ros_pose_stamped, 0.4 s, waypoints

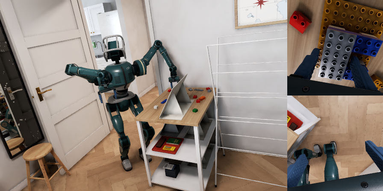R 409 -255 998, 0 0 -100, 0 -100 0, 110. L 160 532 815, 0 -1 -100, 76 65 0, 59. Base. Camera 1990 -620 1531, -87 37 -33, 44 88 -17
right_pose: {position: {x: 0.4093, y: -0.2547, z: 0.9977}, orientation: {x: -1.000, y: 0.001, z: -0.001, w: 0.000}}
right_gripper: {position: 0.1100}
left_pose: {position: {x: 0.1601, y: 0.5320, z: 0.8151}, orientation: {x: 0.421, y: 0.907, z: -0.002, w: 0.003}}
left_gripper: {position: 0.0586}
base: {forward: 0.0000, left: 0.0000, turn_left: 0.000}

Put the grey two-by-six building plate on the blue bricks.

right_pose: {position: {x: 0.4093, y: -0.2548, z: 0.9973}, orientation: {x: -1.000, y: 0.001, z: -0.001, w: 0.000}}
left_pose: {position: {x: 0.1684, y: 0.5344, z: 0.8487}, orientation: {x: 0.444, y: 0.896, z: -0.003, w: 0.003}}
left_gripper: {position: 0.0516}
base: {forward: 0.0001, left: -0.0001, turn_left: 0.000}
